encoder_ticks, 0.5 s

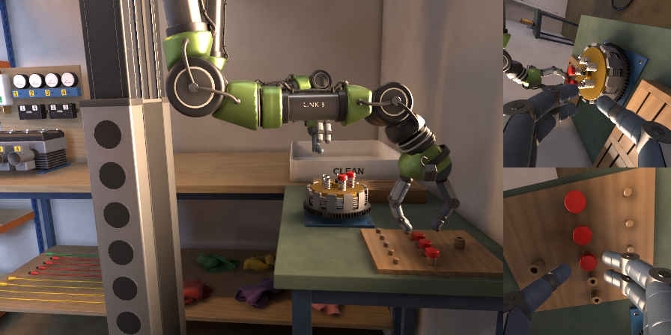R joints -8 0 90 -11 -50 -163, 526 -176 912, 1 0 -100, -100 10 -1, 34, tips 0 -26 145, 12 25 146, -12 25 146. L joints 23 -13 110 20 -108 -97, 361 174 1016, 9 -87 -48, -20 46 -87, 20, tips 0 19 146, 12 -18 146, -12 -18 147. Torso joints 811. Base. Camera 296 -873 1167, -13 97 -20, 99 12 -3
1960,2043,3071,1921,1476,199,34,0,-26,145,12,25,146,-12,25,146,2309,1899,3303,2274,814,946,20,0,19,146,12,-18,146,-12,-18,147,811,0,0,2048

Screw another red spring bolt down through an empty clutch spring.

1958,2044,3068,1923,1477,194,35,0,-26,145,12,25,146,-12,25,146,2309,1900,3303,2274,814,946,20,0,20,146,12,-17,146,-12,-19,147,810,0,0,2048
